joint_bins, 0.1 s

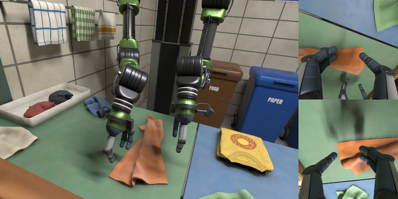R joints -29 29 70 -23 -66 -143, 643 50 883, 0 0 -100, -100 7 0, 55, tips 0 -36 146, 12 35 147, -12 36 147. L joints -2 7 110 -10 -78 -165, 555 221 926, 0 0 -100, 97 24 0, 55, tips 0 37 146, 12 -36 147, -12 -35 146. Torso joints 656. Base. Camera 1011 264 1273, -86 -29 -43, -36 93 8

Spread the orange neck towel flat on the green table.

128 128 124 128 132 128 111 128 128 128 128 128 128 128 128 128 128 128 128 128 128 128 112 128 128 128 128 128 128 128 128 128 128 128 128 128
